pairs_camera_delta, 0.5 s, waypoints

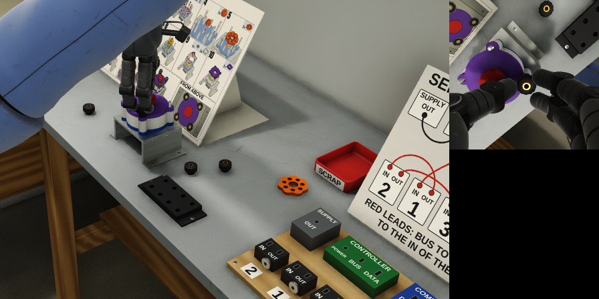R -154 -99 1366, -6 82 57, -18 55 -81, 16, tips 0 -20 176, 15 19 178, -15 18 178. Camera 832, 5 -82 -56

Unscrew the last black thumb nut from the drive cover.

position x=+1 y=+1 z=-1 rotation rx=-3.2 ry=+45.4 rz=+31.1 grip=+1 thumb thumb_x=+0 thumb_y=+0 thumb_z=+1 index index_x=+0 index_y=+0 index_z=+0 middle middle_x=+0 middle_y=+0 middle_z=+0
